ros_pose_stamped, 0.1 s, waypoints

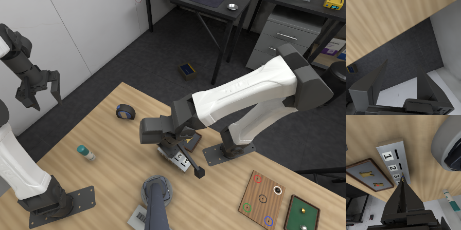R 104 -82 48, 27 20 -94, -53 85 3, 2. L 397 295 108, -4 -1 -100, 3 100 -1, 75. Camera -95 -22 631, 50 -17 -85, -32 -95 0
right_pose: {position: {x: 0.1040, y: -0.0816, z: 0.0483}, orientation: {x: -0.270, y: 0.948, z: 0.062, w: 0.158}}
right_gripper: {position: 0.0024}
left_pose: {position: {x: 0.3969, y: 0.2950, z: 0.1080}, orientation: {x: -0.013, y: -1.000, z: 0.003, w: 0.021}}
left_gripper: {position: 0.0750}

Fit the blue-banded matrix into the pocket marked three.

right_pose: {position: {x: 0.1056, y: -0.0801, z: 0.0408}, orientation: {x: -0.269, y: 0.954, z: 0.047, w: 0.127}}
right_gripper: {position: 0.0000}
